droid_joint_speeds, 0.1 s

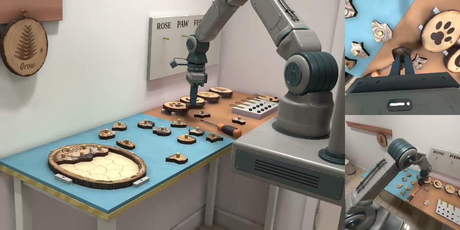R joints 32 47 7 93 -8 40 -64, 561 -249 860, 0 1 -100, 68 -73 0, 9. Torso joints 544. Base. Camera -276 1208 1331, 51 -80 -30, -83 -55 6

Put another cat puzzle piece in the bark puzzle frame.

[-0.49, -0.17, -0.14, 0.36, 0.15, -0.22, 0.78, 1.00, 0.000, 0.000, 0.000, 0.00]
